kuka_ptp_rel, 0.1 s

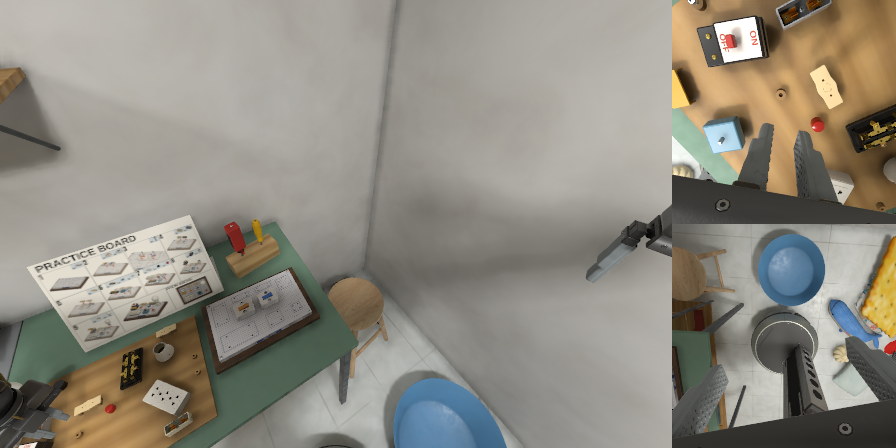R joints 166 61 -135 140 -84 40 -162, 310 -400 545, 0 0 -100, -64 -76 0, 110. L joints 59 90 -112 97 -37 -6 -7, 231 629 119, 0 0 -100, 98 -20 0, 21. Torso joints 933. Base. Head 1 43. Camera 133 1 834, 73 1 -69, 1 -100 0

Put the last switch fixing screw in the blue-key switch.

R: PTP_REL {A1 -0.05, A2 -0.01, A3 -0.02, A4 -0.06, A5 0.00, A6 -0.04, A7 -0.06}
L: PTP_REL {A1 -1.62, A2 1.09, A3 -1.07, A4 -2.91, A5 2.65, A6 3.10, A7 0.07}
